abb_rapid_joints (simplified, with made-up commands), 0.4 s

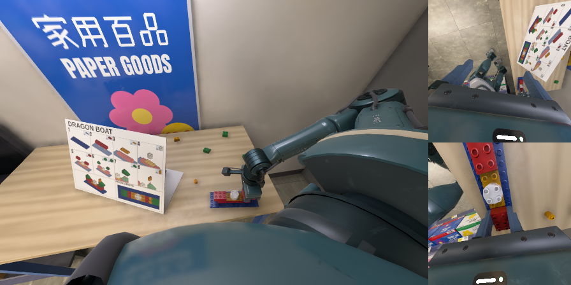R joints 78 76 -121 136 -127 64 11, 244 -285 44, 0 -1 -100, 85 -52 1, 31. L joints 152 50 -113 97 131 -112 87, 356 268 522, -1 1 -100, 65 -76 -1, 110. Torso joints 448. Base. Head -33 45. Camera 98 -44 579, 60 -38 -70, -54 -84 0
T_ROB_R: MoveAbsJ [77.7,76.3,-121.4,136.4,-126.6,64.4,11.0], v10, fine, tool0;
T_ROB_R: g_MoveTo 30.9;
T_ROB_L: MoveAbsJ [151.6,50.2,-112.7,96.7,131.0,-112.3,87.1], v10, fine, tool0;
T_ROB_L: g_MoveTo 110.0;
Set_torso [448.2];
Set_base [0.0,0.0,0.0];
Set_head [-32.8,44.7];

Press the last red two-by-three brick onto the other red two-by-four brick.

T_ROB_R: MoveAbsJ [76.8,75.7,-121.6,135.7,-127.5,63.7,11.5], v20, fine, tool0;
T_ROB_R: g_MoveTo 0.0;
T_ROB_L: MoveAbsJ [151.6,50.2,-112.7,96.8,131.0,-112.3,87.1], v10, fine, tool0;
Set_base [-0.1,0.1,0.0];
Set_head [-32.7,44.7];
